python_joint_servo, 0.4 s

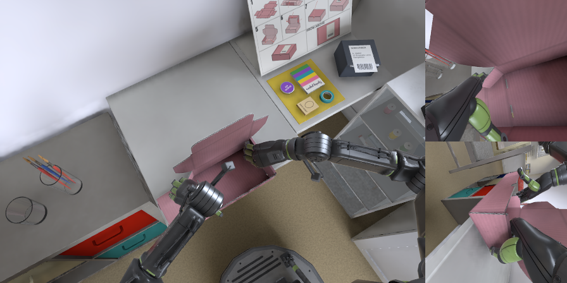R joints 41 51 -54 110 61 -44 -57, 514 -150 25, 65 -3 -76, 0 100 -5, 6, tips 15 39 124, 20 60 124, 4 60 124, -13 59 121, -27 62 108. L joints 61 26 -68 105 45 -104 88, 460 83 33, -26 -10 -96, -89 -37 28, 96, tips 15 36 107, 21 -126 109, 4 -128 110, -12 -125 110, -29 -120 90. Torso joints 388. Base. Camera 286 116 903, 34 -17 -92, -49 -87 -2
right.servo_j([0.721, 0.882, -0.945, 1.913, 1.060, -0.765, -0.988])
right.gripper.move(0.006)
right.move_thumb(0.015, 0.039, 0.124)
right.move_index(0.020, 0.060, 0.124)
right.move_middle(0.004, 0.060, 0.124)
right.move_ring(-0.013, 0.059, 0.121)
right.move_little(-0.027, 0.062, 0.108)
left.servo_j([1.057, 0.458, -1.182, 1.825, 0.782, -1.812, 1.529])
left.gripper.move(0.096)
left.move_thumb(0.015, 0.036, 0.107)
left.move_index(0.021, -0.126, 0.109)
left.move_middle(0.004, -0.128, 0.110)
left.move_ring(-0.012, -0.125, 0.110)
left.move_little(-0.029, -0.120, 0.090)
torso.move(0.388)
base.move(0.000, 0.000, 0.000)

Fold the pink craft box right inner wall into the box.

right.servo_j([0.740, 0.870, -0.950, 1.885, 1.111, -0.784, -1.005])
right.gripper.move(0.000)
right.move_thumb(0.016, 0.044, 0.123)
right.move_index(0.020, 0.059, 0.124)
right.move_middle(0.004, 0.058, 0.124)
right.move_ring(-0.013, 0.057, 0.121)
right.move_little(-0.028, 0.062, 0.109)
left.servo_j([1.052, 0.460, -1.190, 1.829, 0.761, -1.813, 1.544])
left.move_thumb(0.015, 0.032, 0.110)
left.move_index(0.021, -0.127, 0.109)
left.move_ring(-0.013, -0.124, 0.110)
